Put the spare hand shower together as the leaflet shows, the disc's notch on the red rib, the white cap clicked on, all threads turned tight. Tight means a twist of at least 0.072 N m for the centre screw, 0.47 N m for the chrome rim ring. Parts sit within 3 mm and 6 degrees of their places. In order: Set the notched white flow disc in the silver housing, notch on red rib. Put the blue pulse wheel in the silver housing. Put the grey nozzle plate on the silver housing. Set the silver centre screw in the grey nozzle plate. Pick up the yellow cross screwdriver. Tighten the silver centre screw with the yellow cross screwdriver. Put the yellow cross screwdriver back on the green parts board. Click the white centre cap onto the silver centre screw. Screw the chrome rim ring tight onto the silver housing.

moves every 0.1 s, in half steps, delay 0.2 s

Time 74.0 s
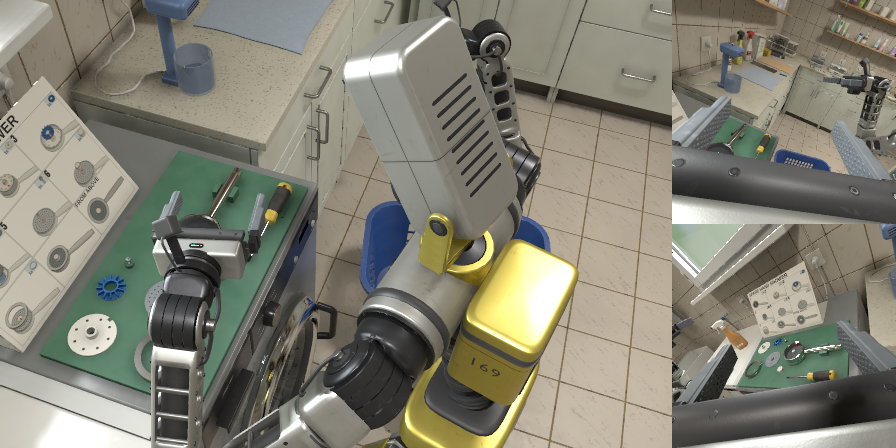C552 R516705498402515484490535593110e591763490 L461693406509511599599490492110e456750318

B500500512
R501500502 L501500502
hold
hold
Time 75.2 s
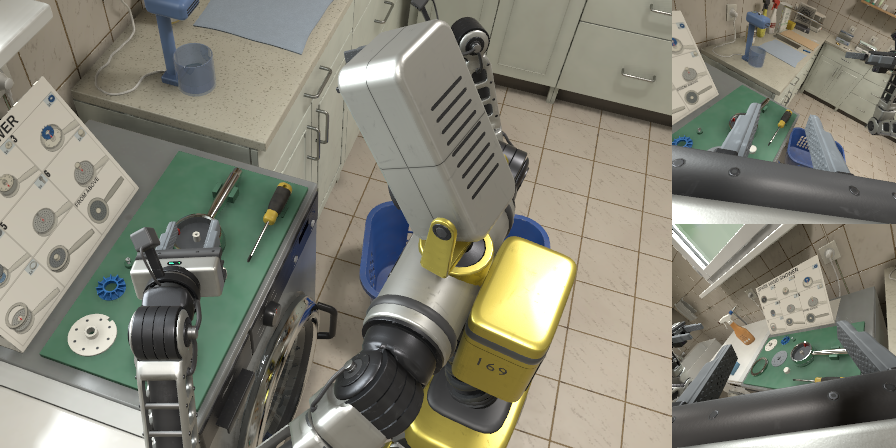C552 R509705496404515478484535592110e584763492 L450704402502533594599490501040e459745310

L427586506453496498500
L427586506453496498500
L427586506453496498500e473484552
L427586506454496500500
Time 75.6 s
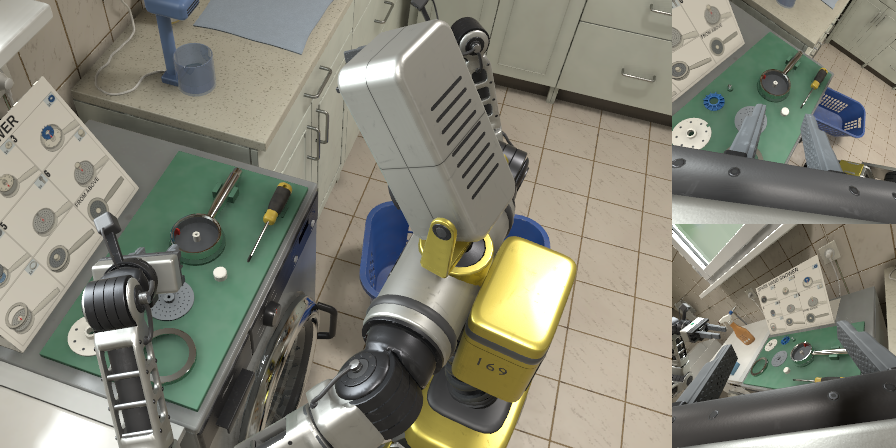C552 R509705496404515478484535592110e584763492 L434723404502564577599489506040e453738314

L428586505454496500500
L430586504454496500500
L430586504455496501500
L428586505455496501500
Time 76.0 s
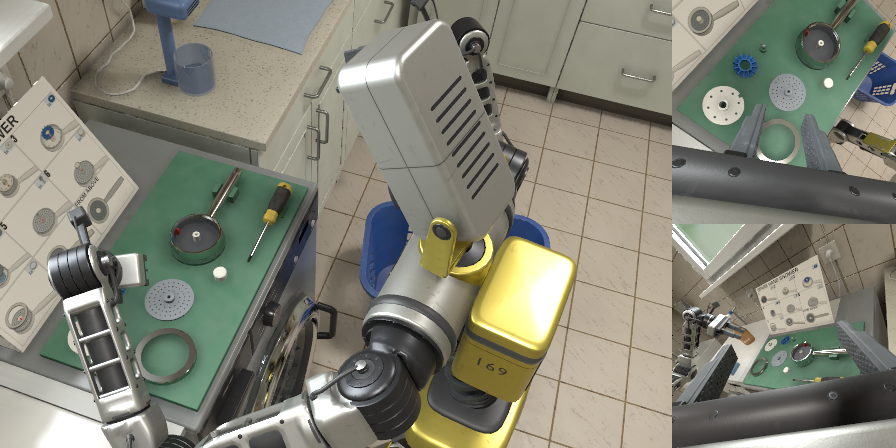C552 R509705496404515478484535592110e584763492 L418742405502587550599491512040e448734326

L430586504455496501500
L437584506461498502500
L447582504466498503500
L468568502478498503500
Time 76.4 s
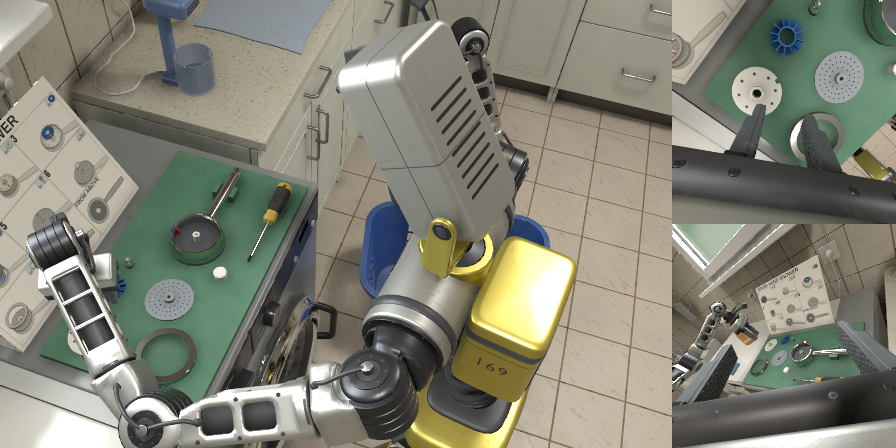C552 R509705496404515478484535592110e584763492 L404759405502598521598495517040e444730342

L485548503
L495526503
hold
hold
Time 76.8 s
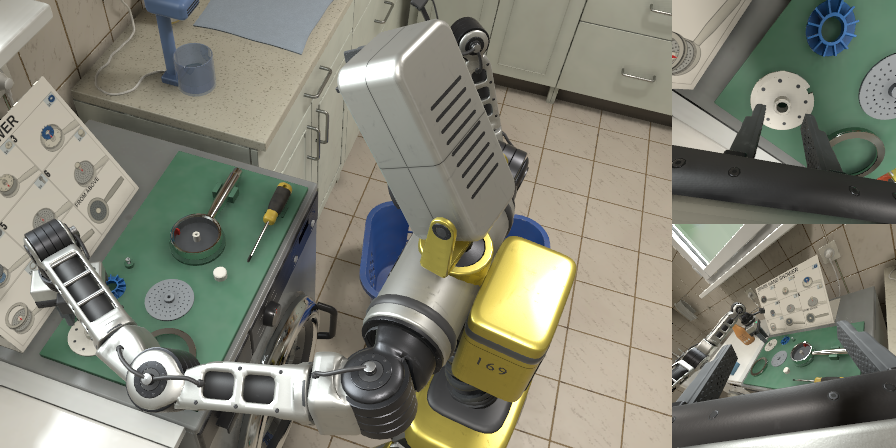C552 R509705496404515478484535592110e584763492 L395776405501600500598499519040e445729354

hold
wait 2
L502512499
L502522496
L501528494
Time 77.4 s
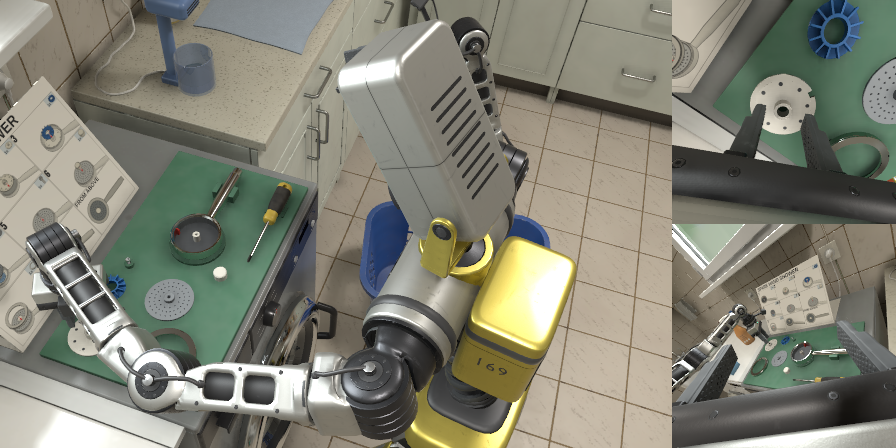C552 R509705496404515478484535592110e584763492 L394777406500600500598500519040e445729354

L499528496498500501500
L499526496
L502522496
L501514497
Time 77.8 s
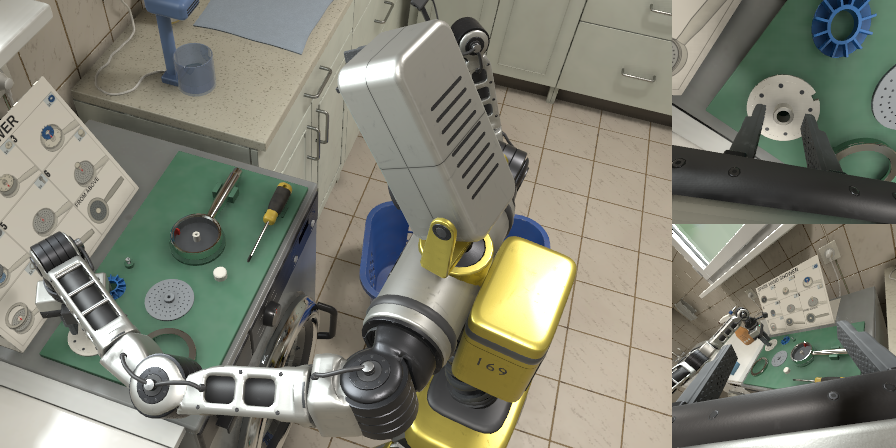C552 R509705496404515478484535592110e584763492 L395782405500600500598500519040e445732353

hold
hold
L500498500500500500460
hold
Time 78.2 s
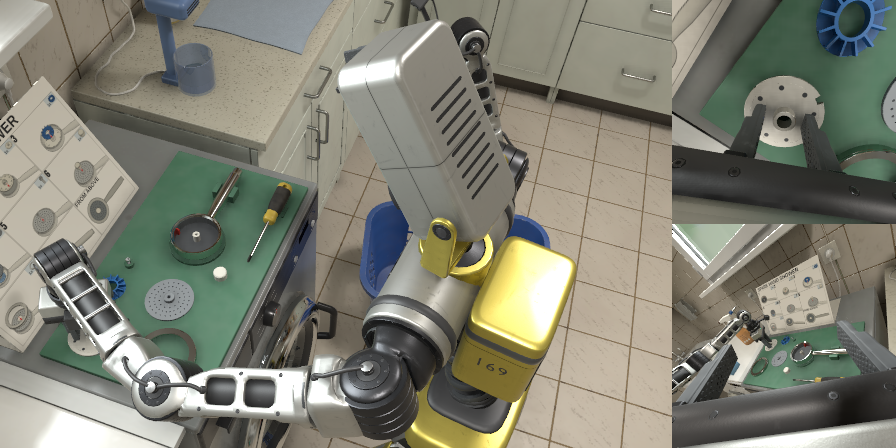C552 R509705496404515478484535592110e584763492 L395786404500600500598500519040e446733353

L500500500
hold
hold
hold
L500482500
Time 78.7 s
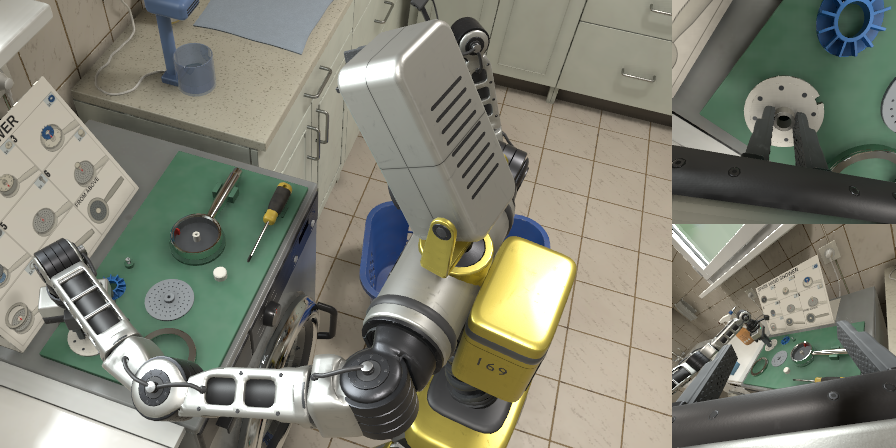C552 R509705496404515478484535592110e584763492 L395786404500600500598500519021e446733353

L502464503500498500500
L513452515500484500500
L525454529500466500500
L532466544500454500500
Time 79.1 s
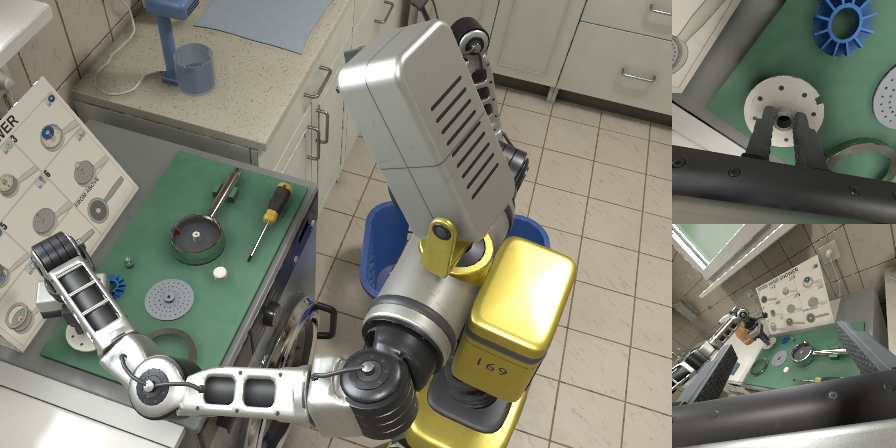C552 R509705496404515478484535592110e584763492 L395780405500600500598501521021e445731353

L539482551500446500500e506508534
L541490554500442500500
L541492554500440500500
L540490553500440500500
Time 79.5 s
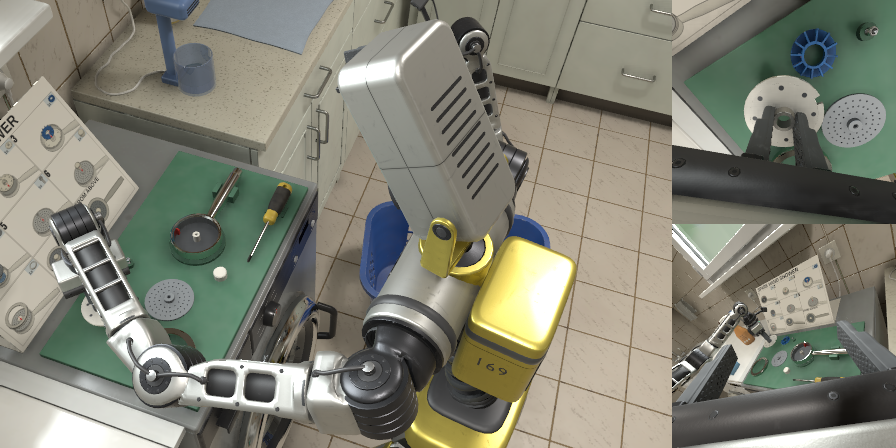C552 R509705496404515478484535592110e584763492 L403774415500600500584501554021e446731357

L541492554500440500500
L541494554500440500500
L541496554500440500500
L540496553500442500500
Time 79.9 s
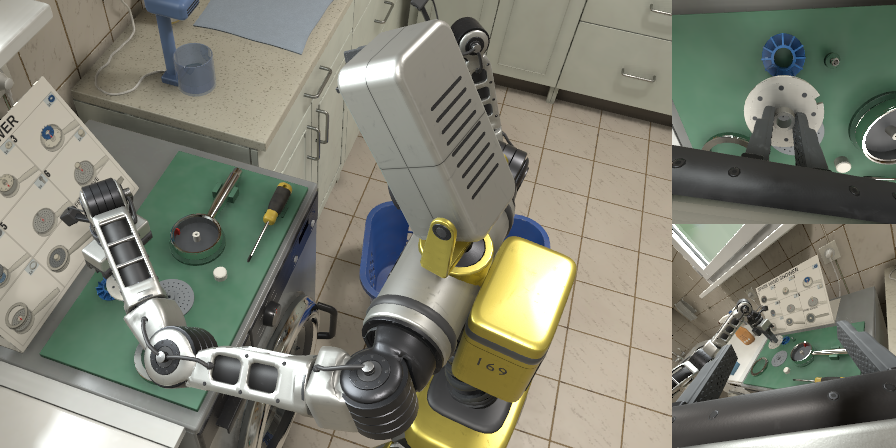C552 R509705496404515478484535592110e584763492 L412772426500600499551501586021e448732365

L541498554500442500500
L541500554500440500500
L541500554500440500500
L540500553500440500500
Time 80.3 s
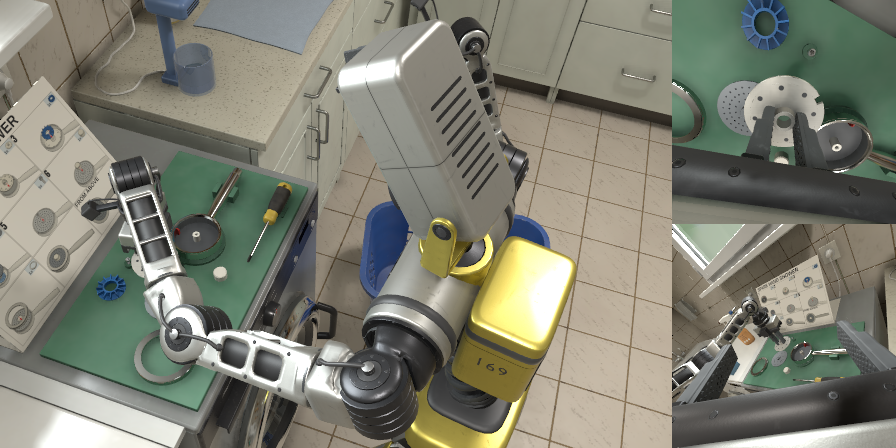C552 R509705496404515478484535592110e584763492 L421772438500600499509501600021e452732375

L541502554501442502500
L541506554501446502500
L540512553500454500500e527486540
L532516544500472500500e521482532
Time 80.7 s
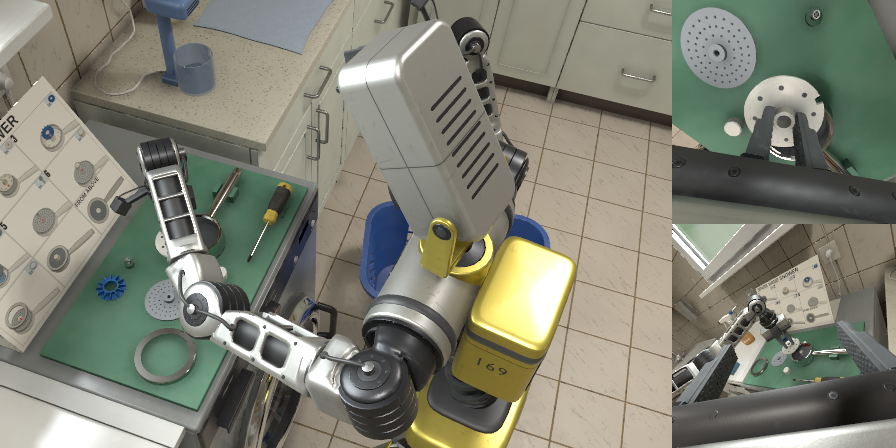C552 R509705496404515478484535592110e584763492 L430772450500600499465500594021e458732384

L523518530502488499500
L513510515502496499500
hold
L500500500
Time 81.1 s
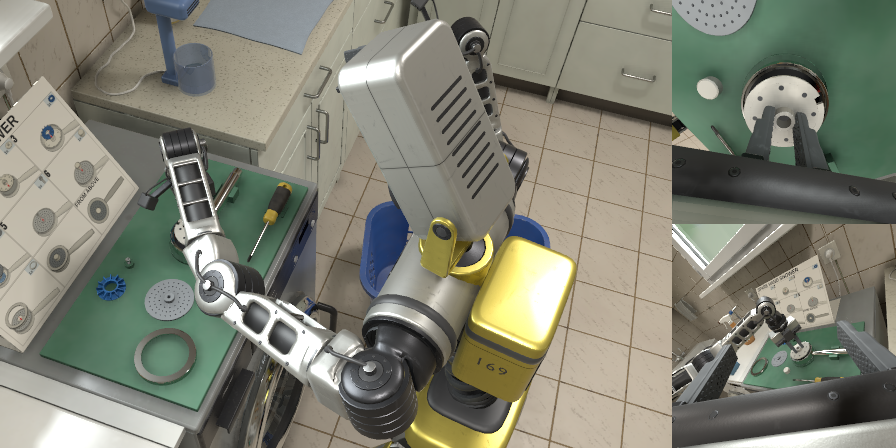C552 R509705496404515478484535592110e584763492 L437776458501600500448501586021e463729392

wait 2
L496502498
L492504496
L494506494
L495508496
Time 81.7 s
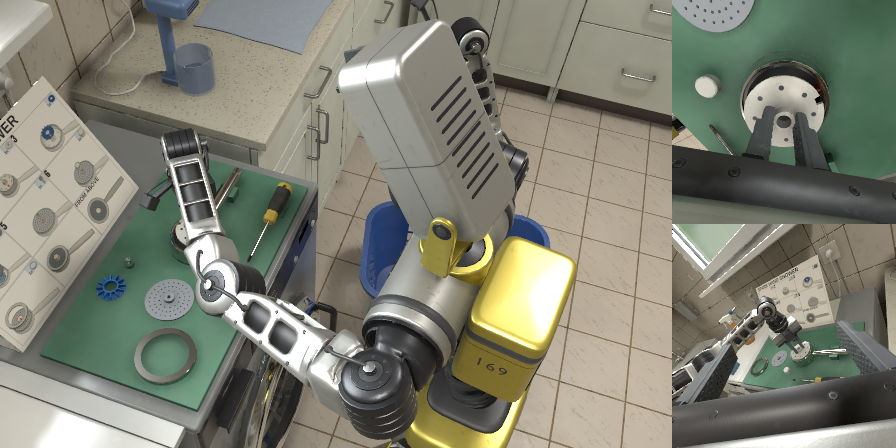C552 R509705496404515478484535592110e584763492 L437776458500600500448500586021e463729392

L497510499
L500510500
L502510499
L500512500
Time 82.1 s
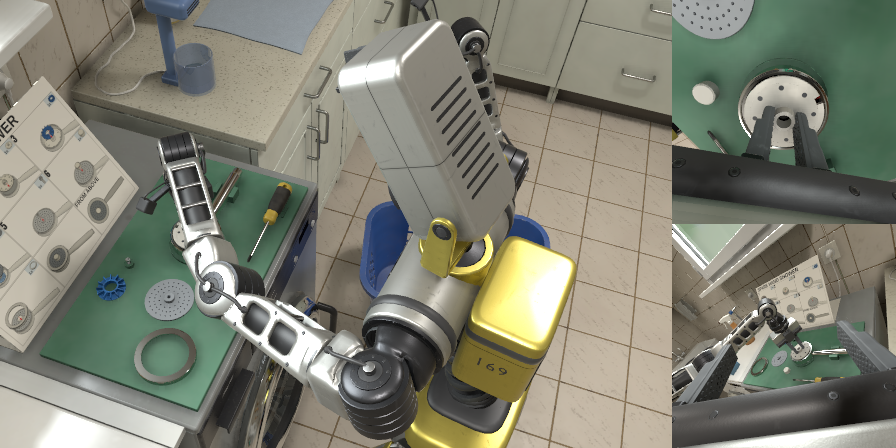C552 R509705496404515478484535592110e584763492 L435778458501600500448500586021e463730392

L500512500
L500510500
L500510500
L500512500
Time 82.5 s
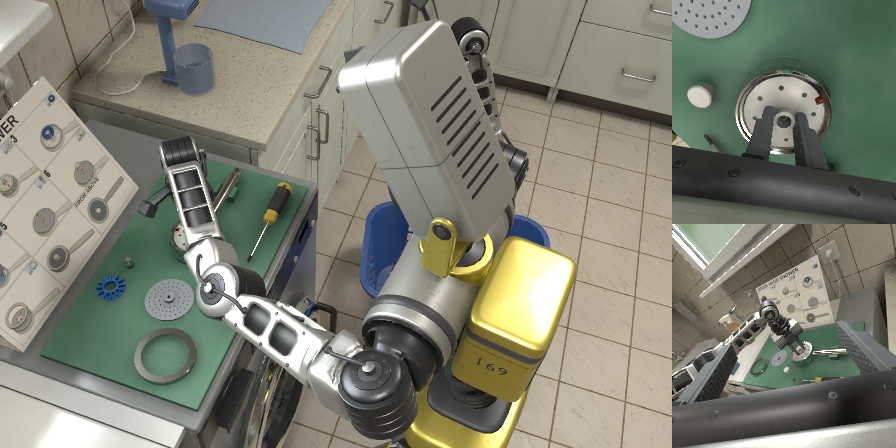C552 R509705496404515478484535592110e584763492 L436780458501600500448500586021e463731392

L500512500
L500510500
hold
L500500500
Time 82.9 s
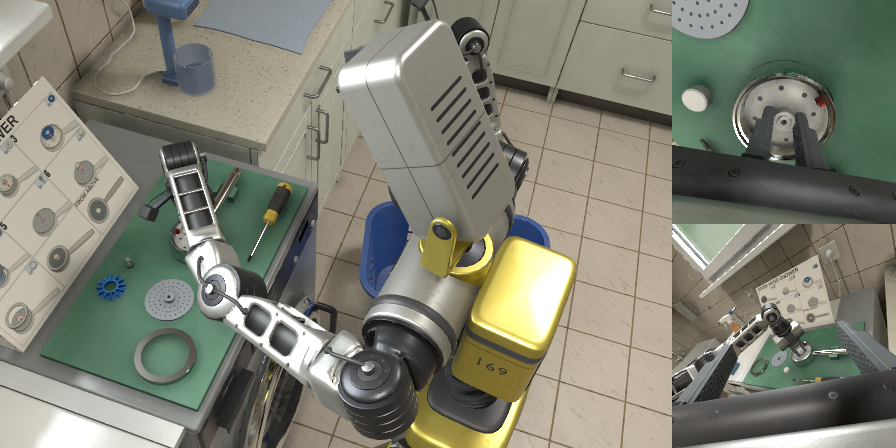C552 R509705496404515478484535592110e584763492 L435783458501600500448501586021e464732392

hold
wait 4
L500500500500500500514
hold
hold
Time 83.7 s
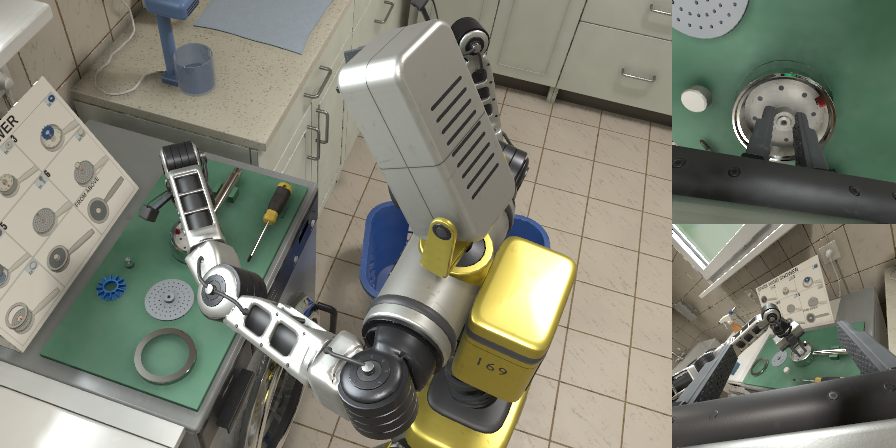C552 R509705496404515478484535592110e584763492 L435783458500600500448500586021e464732392

hold
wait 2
L500480500
L499462498501502502500
L488456489506516506500
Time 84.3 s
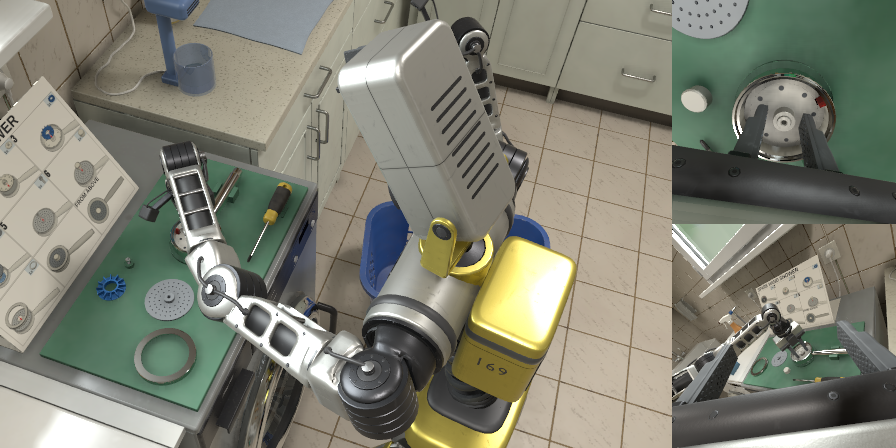C552 R509705496404515478484535592110e584763492 L435783458500600500448500586035e464732392

L474462476511532509533
L465476466516544513500
L462488461518552517500
L460492459519556521500
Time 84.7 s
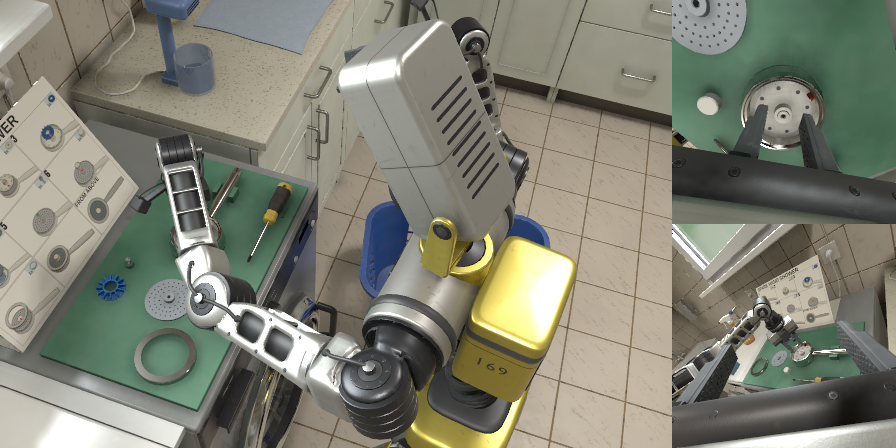C552 R509705496404515478484535592110e584763492 L433774455496600505459494591035e459731386

L459492460518556524500
L459494460517554525500
L459496460515554526500
L460498459515552529500
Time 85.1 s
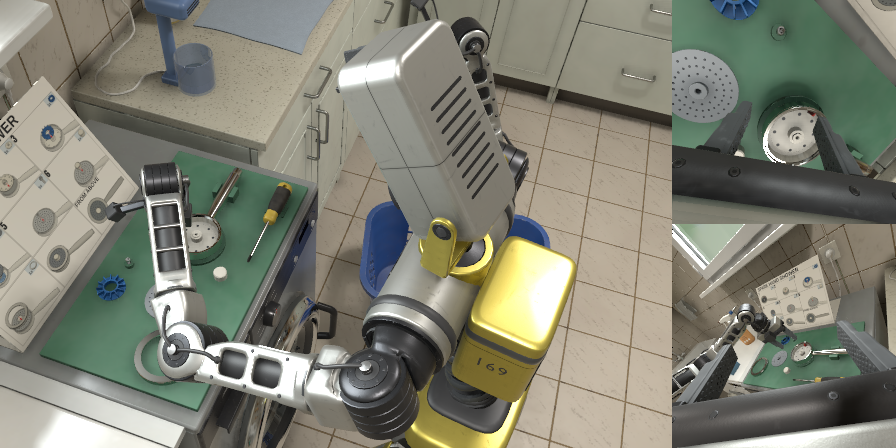C552 R509705496404515478484535592110e584763492 L424771446487597522501478597068e451737367

L459498457515552533500
L459500457512550535500
L459500460510548537500
L459502460510548539500
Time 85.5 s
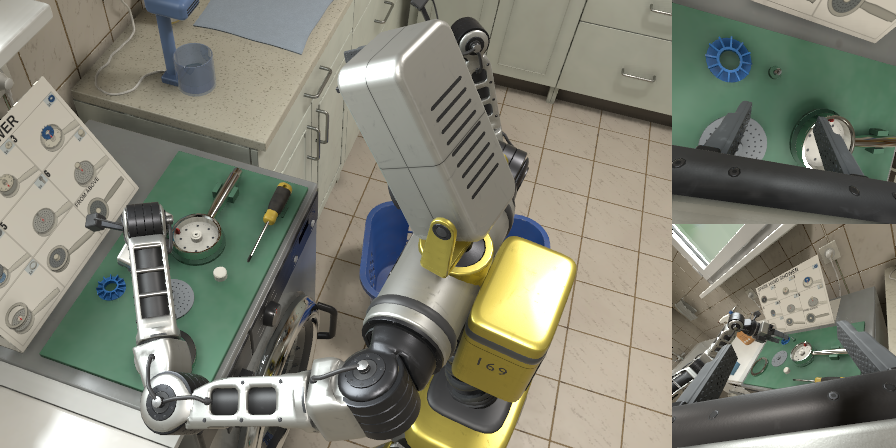C552 R509705496404515478484535592110e584763492 L415771437478589540545472585068e448740348

L459504460509546542500
L459512467508540540500
L462522480506534537500
L471532496504522524500
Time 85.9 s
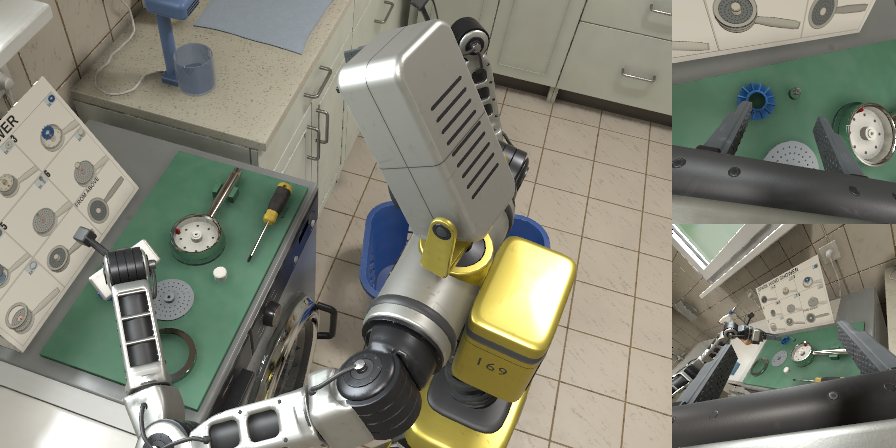C552 R509705496404515478484535592110e584763492 L406771429470577556578486561068e449742332

L481532508502510511500
L492520510
hold
hold
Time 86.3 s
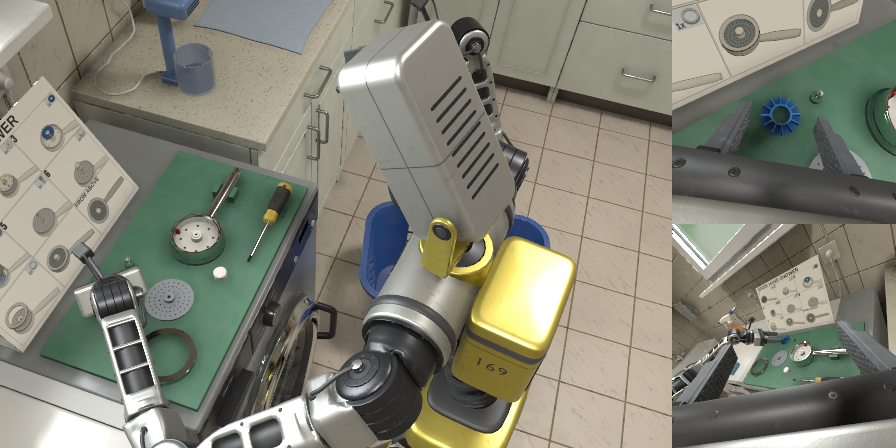C552 R509705496404515478484535592110e584763492 L399777427467569564589500546068e451744328

hold
L499508506
L497518509500502500500
L496522512
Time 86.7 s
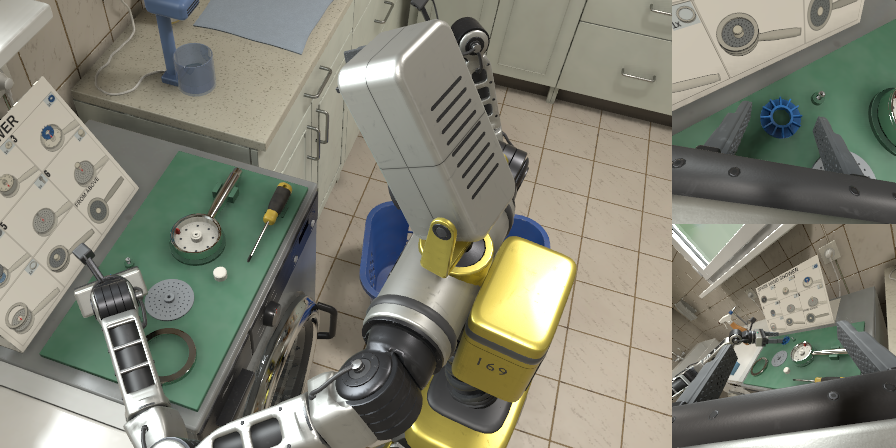C552 R509705496404515478484535592110e584763492 L399778427467569564589500546068e451744328

L493522512
L493520512
L497518509
L498510504
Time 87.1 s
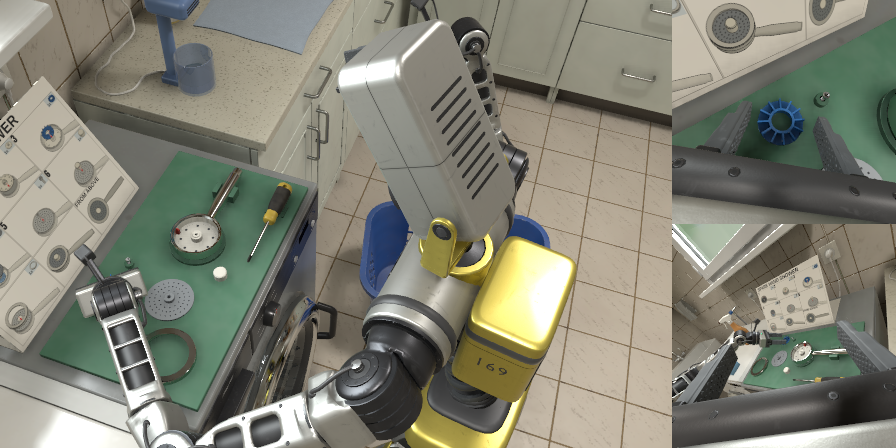C552 R509705496404515478484535592110e584763492 L398783430468569564589500545068e451746331

hold
hold
L500498500500500500460
L500500500500500500460
L500500500500500500460
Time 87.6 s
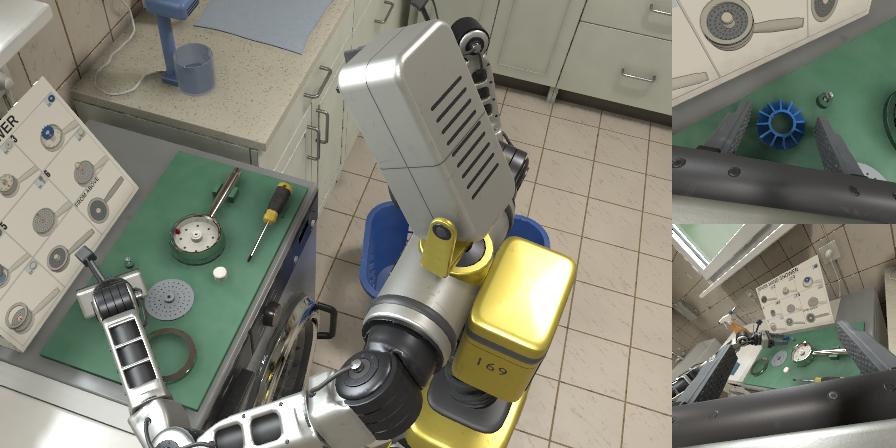C552 R509705496404515478484535592110e584763492 L398785431468569564589500545068e452747333

L500500500500500500490
L500500500500500500490
L500500500500500500490
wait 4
L500480500
L503460505
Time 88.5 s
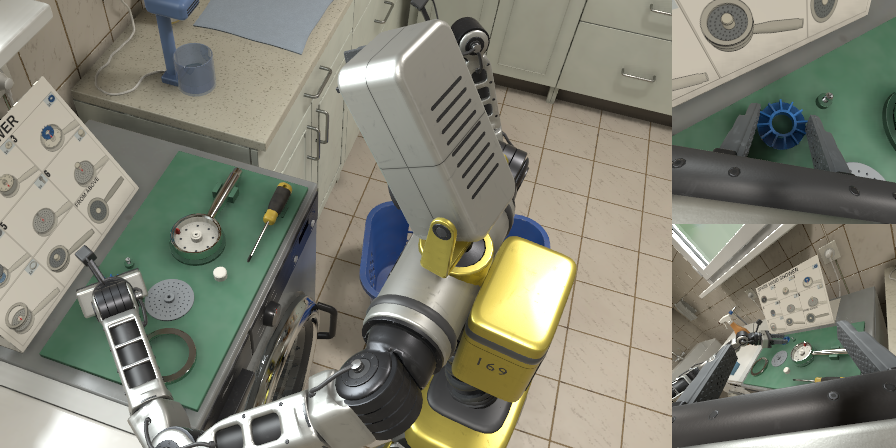C552 R509705496404515478484535592110e584763492 L398784431468569564589500545051e451747333

L525448519500504500500
L549448537499510498500
L570458554500516500500
L584476564500518500500
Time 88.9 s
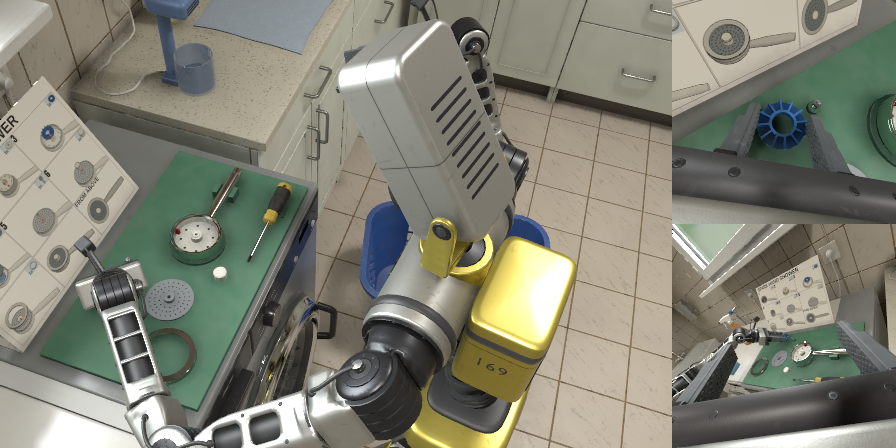C552 R509705496404515478484535592110e584763492 L400777433468569565590500544051e450745333

L589488568500518500500
L589496568500518500500
L584504564500516500500
L576512555500514500500
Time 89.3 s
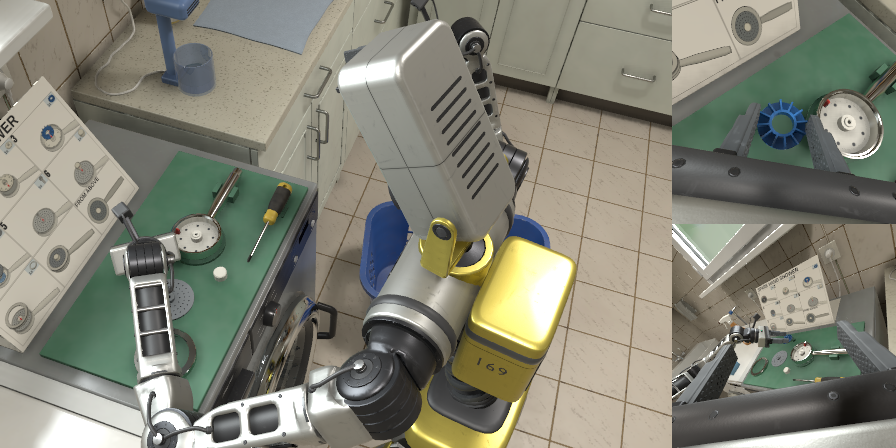C552 R509705496404515478484535592110e584763492 L417771446477569568595500532051e450744340

L557518541500510500500
L537520526
L518512512
hold
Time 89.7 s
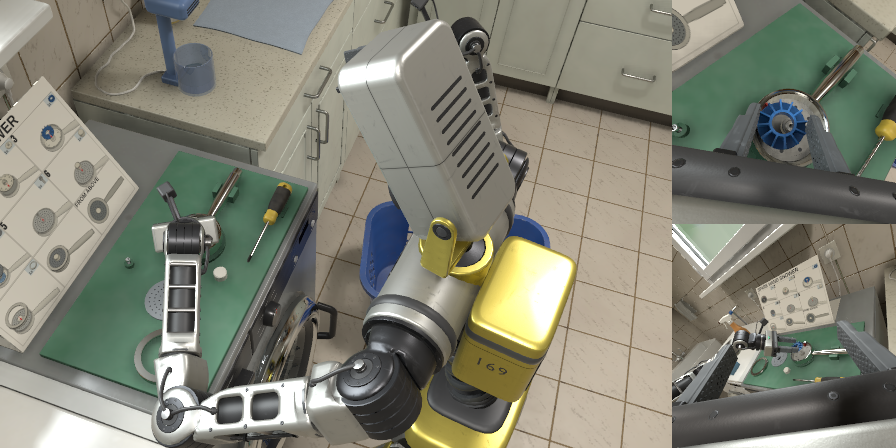C552 R509705496404515478484535592110e584763492 L433773458484570570597500522051e451747349

L500500500
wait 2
L497504499
L496508498
L496510498
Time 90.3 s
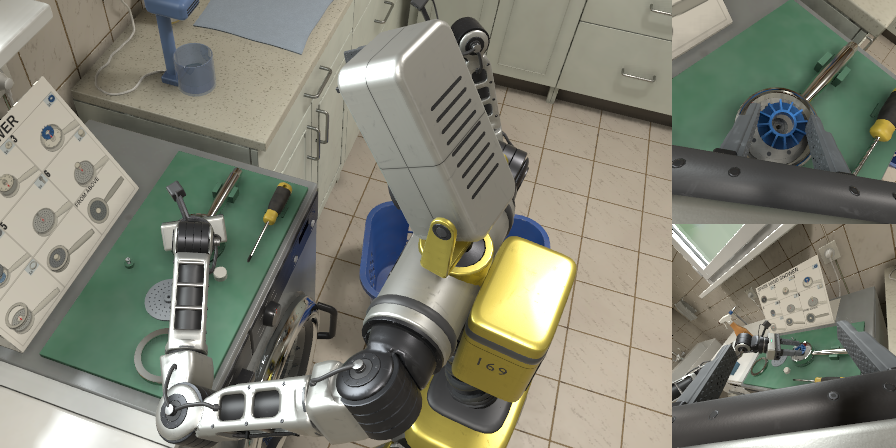C552 R509705496404515478484535592110e584763492 L436775459484569570598500522051e452748350

L499510498
L500510500
L500510500
L500510500
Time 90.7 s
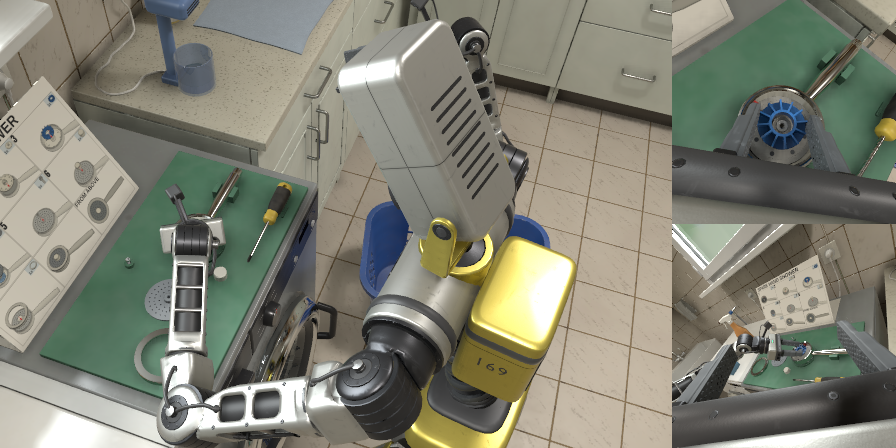C552 R509705496404515478484535592110e584763492 L435777459484570570598500522051e452749350

L500510500
L500510500
L500508500
L500510500
